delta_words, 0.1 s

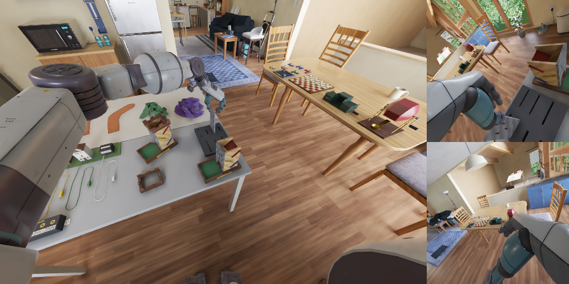R 570 124 255, -37 61 70, 90 5 43, 119, tips 21 -14 152, 30 130 154, 6 130 155. L 4 493 689, -8 99 15, -99 -9 5, 18, tips 21 -39 153, 30 -77 155, 6 -76 154. Base. Head -4 48. Camera 732, 0 75 67, 100 0 0

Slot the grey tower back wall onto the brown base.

R right 0 L left 3 down 3 away 24 tipaway 2 ccw 9 tipright 3 close 1t500500500m500500500 B500500500
